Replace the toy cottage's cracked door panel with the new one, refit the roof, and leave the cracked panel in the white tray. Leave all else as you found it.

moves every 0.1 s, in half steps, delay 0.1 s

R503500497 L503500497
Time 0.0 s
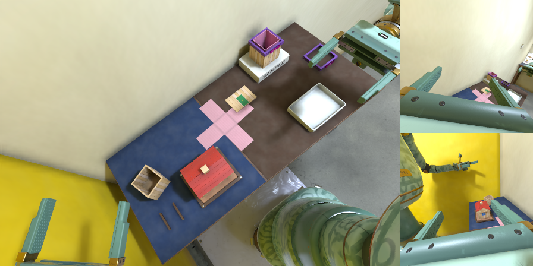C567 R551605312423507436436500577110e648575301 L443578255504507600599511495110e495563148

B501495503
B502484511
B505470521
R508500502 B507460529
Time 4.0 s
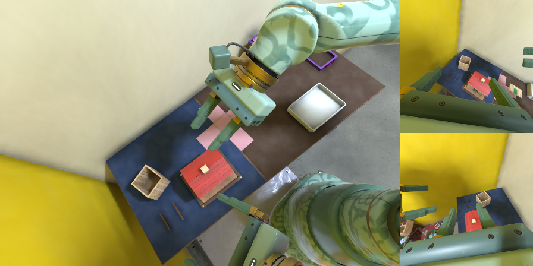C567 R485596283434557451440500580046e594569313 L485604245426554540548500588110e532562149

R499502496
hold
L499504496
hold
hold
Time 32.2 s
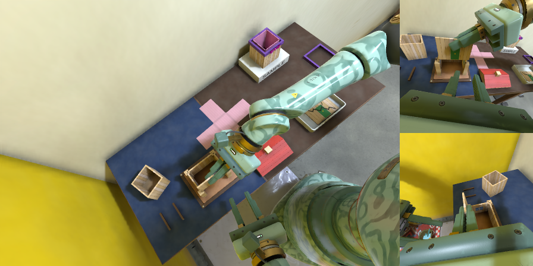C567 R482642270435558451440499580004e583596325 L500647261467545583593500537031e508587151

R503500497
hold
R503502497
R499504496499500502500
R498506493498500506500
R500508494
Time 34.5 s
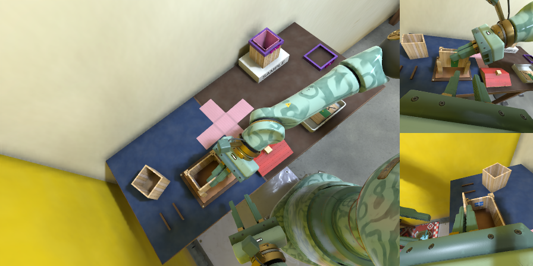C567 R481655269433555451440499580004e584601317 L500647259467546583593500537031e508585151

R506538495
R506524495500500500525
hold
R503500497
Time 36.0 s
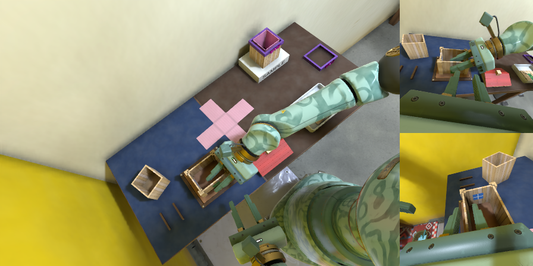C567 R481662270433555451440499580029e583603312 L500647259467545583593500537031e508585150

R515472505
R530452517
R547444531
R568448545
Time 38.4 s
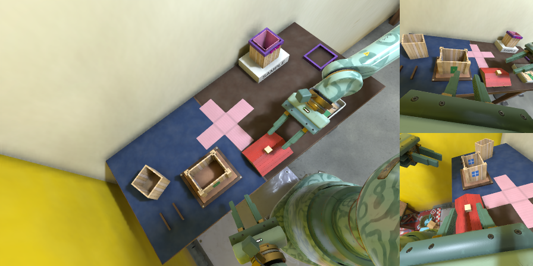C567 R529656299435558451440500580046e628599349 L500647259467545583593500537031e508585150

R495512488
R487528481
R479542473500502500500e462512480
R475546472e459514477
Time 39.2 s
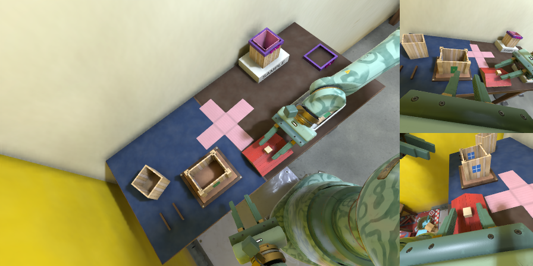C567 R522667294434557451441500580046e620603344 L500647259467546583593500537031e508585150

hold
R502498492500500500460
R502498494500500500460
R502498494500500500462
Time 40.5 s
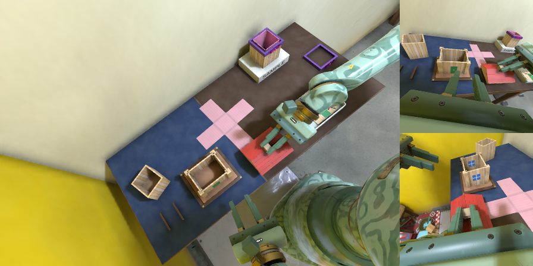C567 R519655293434557451441500581017e619601346 L500647259467545583593500537031e508585150

R435428466
R423452463
R411476461
R406490460
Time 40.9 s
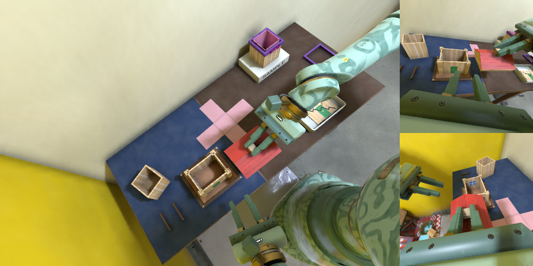C567 R507642288434557451440500580017e608599344 L500647259467546583593500537031e508585150

R402498457
R404500457
R417504463
R436506471
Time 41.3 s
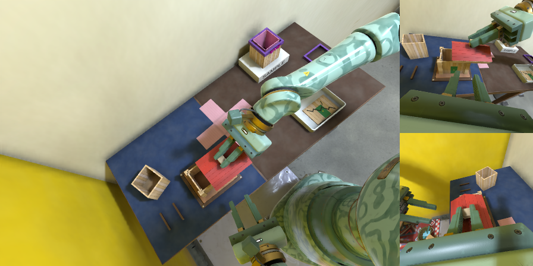C567 R484641279434557451440500580017e585595329 L500647259467546583593500537031e508585150

R463512483
R484516491
R497516497
R503512497
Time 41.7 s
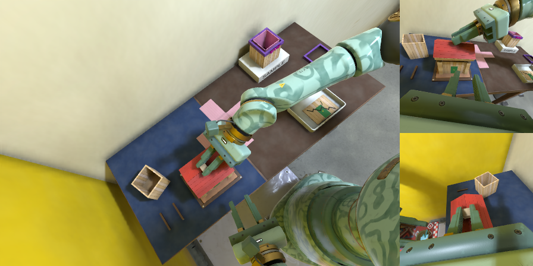C567 R477643277434557452440499580017e581594324 L500647259467546583593500537031e508585150

hold
hold
R503500497
hold
hold
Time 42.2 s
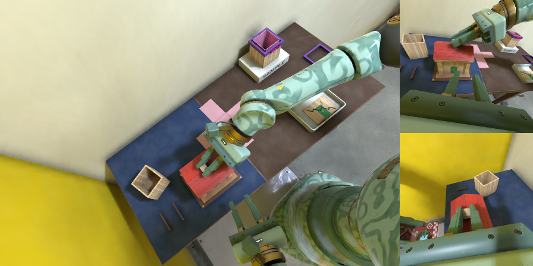C567 R477645277434557452441499580017e581595323 L500647259467546583593500537031e508585150

hold
R504502495
R504508495
R503510497
R503510497
R503512497
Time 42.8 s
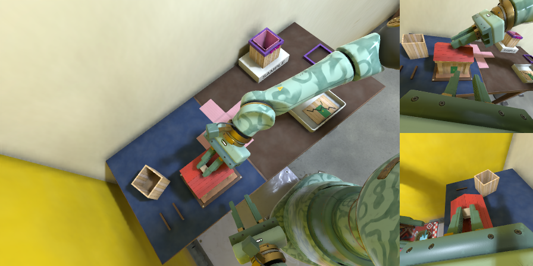C567 R477646277434557452441499580017e581595322 L500647259467546583593500537031e508585150

R504512495
R504508495
hold
hold
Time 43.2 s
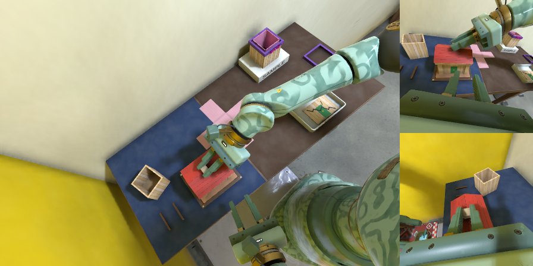C567 R476648277434557452441499580017e581596321 L500647259467545583593500537031e508585150

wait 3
R505500497
hold
hold
R503500497
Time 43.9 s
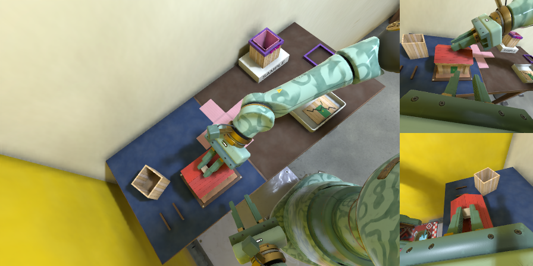C567 R477648277434557452441499580017e581596321 L500647259467545583593500537031e508585150

hold
R503500497501500498529
hold
hold
hold
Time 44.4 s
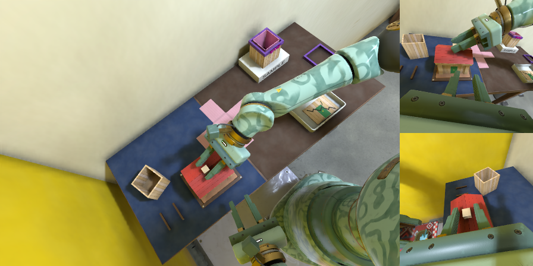C567 R477648277434558452441500580046e581596321 L500647259467546583593500537031e508585150

R505498497500500500509 L500504494500500500512
R508488500 L504502493
R515476506502500501524 L511498491500500500532
R529456515 L522494490
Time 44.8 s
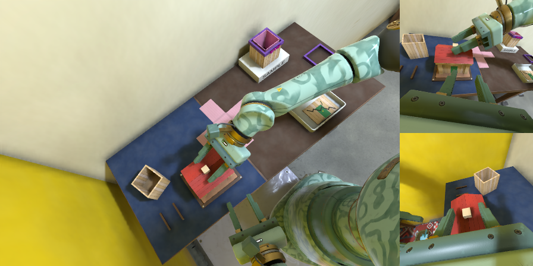C567 R477647278434558452441500580069e582596324 L501647259467546583593500537057e508585150

R541438524500500500525 L529492488500500500534
R549426531 L531492488
R553426534500500500506 L529494488502500501506
R543442525 L520498489
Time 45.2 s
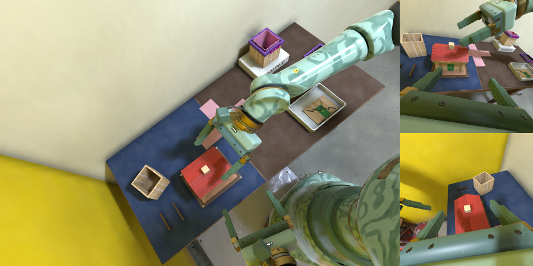C567 R486634284434557452441499581110e590591338 L506645258467546583593500537110e510584149

R529462515 L513498491
R514482502
hold
hold
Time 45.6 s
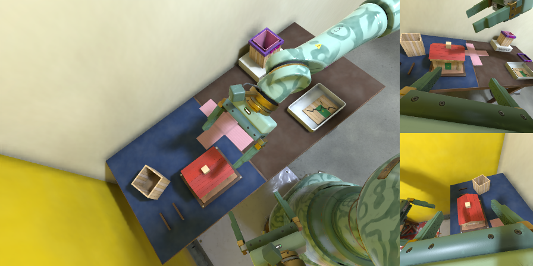C567 R491627287434558452441499581110e593589343 L509644257467545583593500537110e511584148

hold
hold
hold
hold
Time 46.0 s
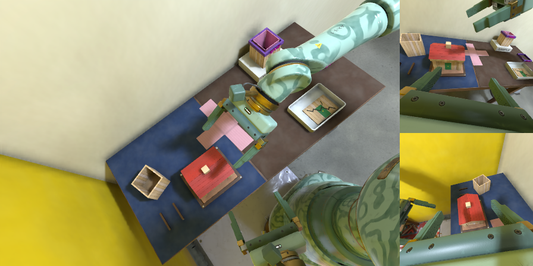C567 R491627287434558452441499581110e593589343 L509644257467545583593500537110e511584148

hold
hold
hold
hold
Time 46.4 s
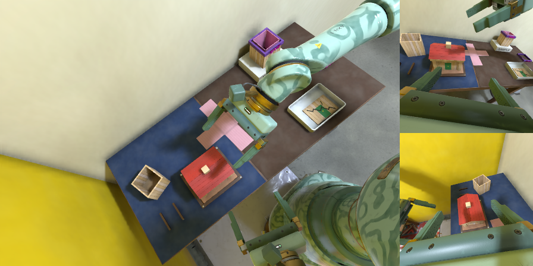C567 R491627287434558452441499581110e593589343 L509644257467545583593500537110e511584148

done
